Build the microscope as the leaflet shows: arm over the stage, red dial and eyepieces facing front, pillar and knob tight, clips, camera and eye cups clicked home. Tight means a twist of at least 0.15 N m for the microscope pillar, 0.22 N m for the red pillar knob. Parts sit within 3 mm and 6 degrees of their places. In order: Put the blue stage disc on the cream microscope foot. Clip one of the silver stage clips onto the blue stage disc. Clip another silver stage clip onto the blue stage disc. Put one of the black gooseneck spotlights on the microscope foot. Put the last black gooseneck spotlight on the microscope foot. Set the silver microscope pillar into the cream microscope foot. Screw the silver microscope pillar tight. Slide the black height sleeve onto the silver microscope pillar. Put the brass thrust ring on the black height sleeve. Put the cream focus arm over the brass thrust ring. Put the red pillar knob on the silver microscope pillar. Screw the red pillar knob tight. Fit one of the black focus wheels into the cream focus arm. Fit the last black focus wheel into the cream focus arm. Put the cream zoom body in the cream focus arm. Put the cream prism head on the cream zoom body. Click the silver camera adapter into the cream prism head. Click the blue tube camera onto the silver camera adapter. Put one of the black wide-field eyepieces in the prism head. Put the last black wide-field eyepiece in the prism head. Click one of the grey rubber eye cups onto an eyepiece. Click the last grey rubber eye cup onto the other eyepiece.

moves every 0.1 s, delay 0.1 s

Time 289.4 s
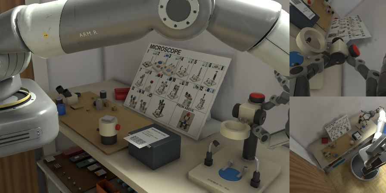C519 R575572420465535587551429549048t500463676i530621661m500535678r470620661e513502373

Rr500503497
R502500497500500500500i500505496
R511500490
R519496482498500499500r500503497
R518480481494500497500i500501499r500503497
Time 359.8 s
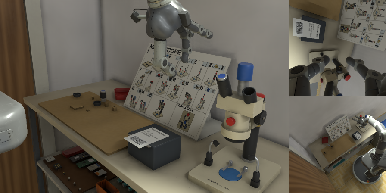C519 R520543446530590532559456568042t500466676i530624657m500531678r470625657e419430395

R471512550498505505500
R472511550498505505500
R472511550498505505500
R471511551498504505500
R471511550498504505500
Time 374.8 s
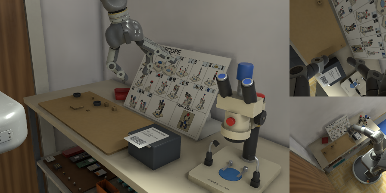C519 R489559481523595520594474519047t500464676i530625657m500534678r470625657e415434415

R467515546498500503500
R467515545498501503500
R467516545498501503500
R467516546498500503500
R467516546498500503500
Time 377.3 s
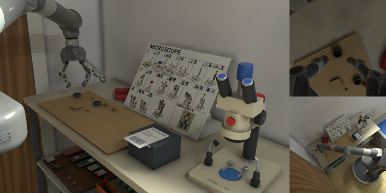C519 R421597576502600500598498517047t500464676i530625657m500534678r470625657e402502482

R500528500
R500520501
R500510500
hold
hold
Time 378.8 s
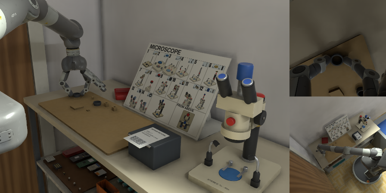C519 R421608576502600500598498517031t500470676i530625657m500524679r470625657e403508483

Rt500506498i500493506m500491496r500493506
Rm500491497r500493506
Ri500492506r500492506
Ri500492506r500492506
Ri500492506r500492506
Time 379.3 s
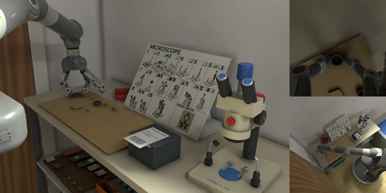C519 R421608576502600500598498517029t500470676i530616664m500523677r470616664e403508483

R500498500i500492505r500492505
R501489498i500492505r500492505
R504480495i500492505r500492505
R511477485501500499500i500492505r500492505
R518481474502501498500i500493504r500492504
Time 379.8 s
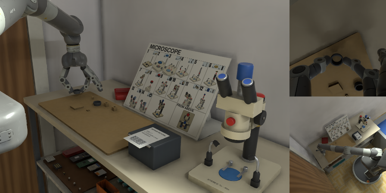C519 R422603574502600501598498517029t500470675i530604672m500523677r470604672e402504482

R523481465502501498500
R528480459502500497500
R531479456502500497500i500498501r500496501e498452475
R531479454502501497500
R531480454502501497500
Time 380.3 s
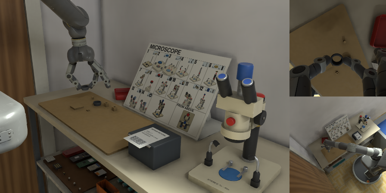C519 R437592553507600506598492516029t500470675i530598675m500523677r470595676e400476471

R532481454502501497500
R532480455502501497500
R531480455502501497500
R531480455501501497500
R532480455501501497500
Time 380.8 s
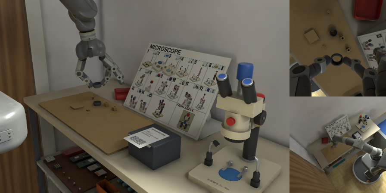C519 R454581528513598512598486514029t500470675i530598675m500523677r470594676e404455454

R532480455502501497500
R532480455502501497500
R531480455502500497500
R531481456502500498500
R531481455502501498500
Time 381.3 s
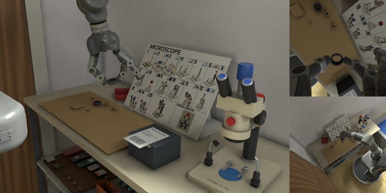C519 R472570503518597517597480513029t500470675i530598675m500523677r470594676e410441434

R532480455502501497500
R531480455502501497500
R531481455502501497500
R532481455503501497500
R532480455503501498500
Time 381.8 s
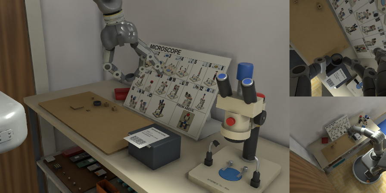C519 R489559478523595522596474510029t500470675i530598675m500523677r470594676e414433413

R531480455502501498500
R531481456502501497500
R532481455502501497500
R532480455502501497500
R531480456503501497500
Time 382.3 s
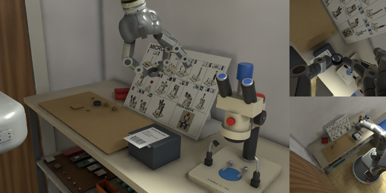C519 R507547453528592527595469507029t500470675i530598675m500523677r470594676e415430395

R531481455503501497500
R532481455502501497500
R532481456502500498500
R532481455503500498500
R532481455503501497500
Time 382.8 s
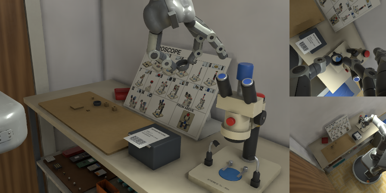C519 R524536428532589532593464505029t500470675i530598675m500523677r470594676e415429389

R531486460502501497500
R530495468502501498500e523505527
R526506480502501498500e526507530
R519515495
R510514501
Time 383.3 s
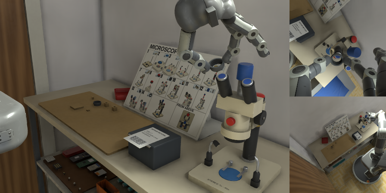C519 R540534411536586536592460502029t500470675i530598675m500523677r470594676e425432400

R503507502
hold
hold
hold
hold
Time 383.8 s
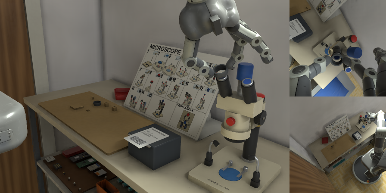C519 R541536411537586536592460502029t500470675i530598675m500523677r470594676e429433403

hold
R499500501
hold
hold
hold
R501501500t500510497i500501499m500488496r500503499
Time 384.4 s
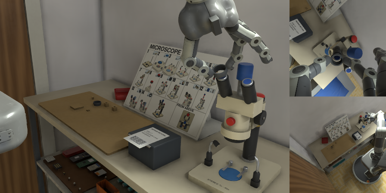C519 R541536412537586536592460502029t500470675i530598675m500523677r470594676e429433403

R502502500t500514496m500482494
R503504500i500499500m500481494r500501500
R503505501i500497501
R502505502m500480493
R501504502r500499501
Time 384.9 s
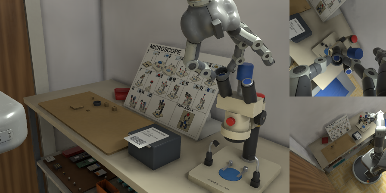C519 R542538412537586536592460502027t500472675i530596676m500523678r470596676e430434405

R502504502
R502505502
R502505502
hold
hold
R501501500
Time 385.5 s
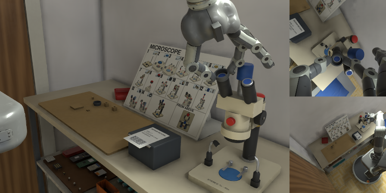C519 R543539413537586536592460501027t500472675i530595676m500522677r470595676e432434406

hold
hold
R501501501
R500500500
hold
hold
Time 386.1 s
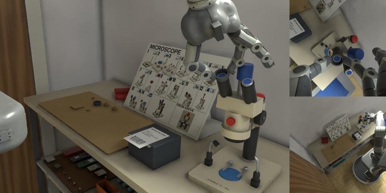C519 R543539412537586536592460502027t500472675i530595676m500522678r470595676e431434405

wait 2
Rt500506498m500490497
Rt500500501m500499500
Rt500498500m500501500
Rt500497500m500503500
R501501500t500497500m500503500
Rt500493500i500508496m500509500r500508496
Ri500518490r500517491
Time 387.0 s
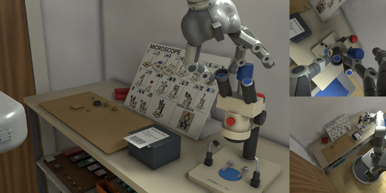C519 R543539412537586536592460501035t500468676i530596676m500526678r470595676e431434405

Rt500496500i500520488r500517490
Rt500499500i500518488r500514490
Rt500501500i500513490r500510493
R497494498r500512491
R493484494i500505496
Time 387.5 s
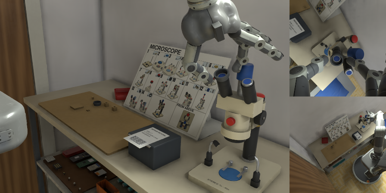C519 R543539412537586536592460502046t500464676i530621660m500533678r470618663e431434405

R484480499501502502500r500505496
R473484513501505505500
R468495529500508507500
R468509540500510508500
R471519546500511508500
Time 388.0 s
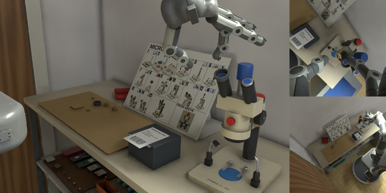C519 R530533420534588533594467492046t500464676i530625657m500533678r470624657e419430394

R471522548500511508500
R470521547500511507500
R470520546500511507500
R471520547500511507500
R471521547499511507500
